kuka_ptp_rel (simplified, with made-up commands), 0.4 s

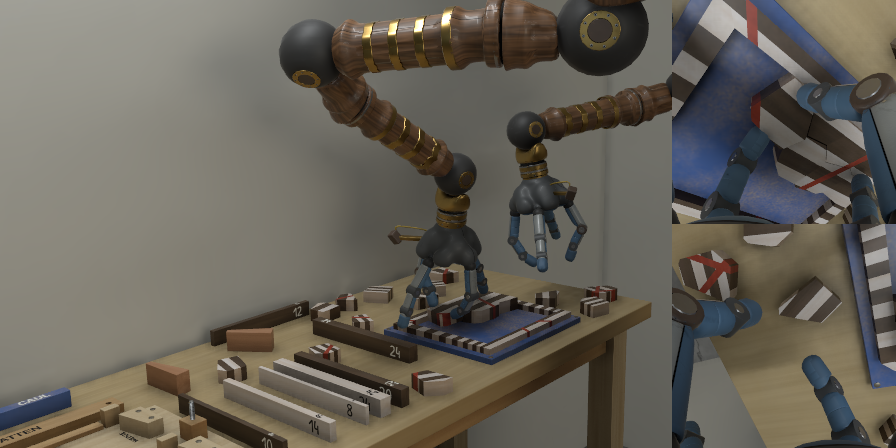R joints 48 73 -107 118 74 -92 41, 503 -175 106, -17 -11 -98, 82 54 -20, 58, tips 0 -39 179, 143 0 160, 0 39 179, -146 0 158. L joints 34 91 -129 121 54 -55 -76, 543 112 51, 18 -6 -98, 98 5 18, 41, tips 0 29 179, 116 0 177, 1 -32 178, -121 0 175. Torso joints 431. Base. Camera -682 1307 590, 78 -59 -21, -61 -79 -4

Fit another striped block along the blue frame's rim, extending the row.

R: PTP_REL {A1 -0.88, A2 -0.56, A3 -0.14, A4 -0.53, A5 -0.41, A6 0.08, A7 0.49}
L: PTP_REL {A1 -0.15, A2 -0.11, A3 0.00, A4 -0.28, A5 0.08, A6 0.07, A7 -0.10}
L: GRIP(26.2)
L: SET_thumb({thumb_x 0.0, thumb_y 4.5, thumb_z 2.6})
L: SET_middle({middle_x 1.0, middle_y -3.8, middle_z 2.0})
